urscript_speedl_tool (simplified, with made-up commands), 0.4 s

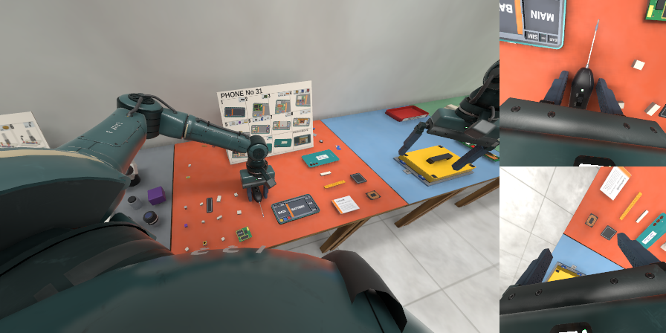R 484 314 326, 0 100 0, -88 0 47, 110. L 30 534 347, 4 98 -18, -98 0 -22, 48. Base. Head 28 47. Camera 548, 0 73 68, 100 0 0

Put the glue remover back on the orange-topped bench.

right: speedl(in_tool([0.000, 0.000, 0.000, 0.00, 0.00, 0.00]), a=5)
right: rq_move(0)
left: speedl(in_tool([0.001, 0.000, -0.002, 0.00, 0.00, 0.00]), a=5)
left: rq_move(236)
set_base([0.000, 0.000, 0.000])
set_head([0.00, 0.00])
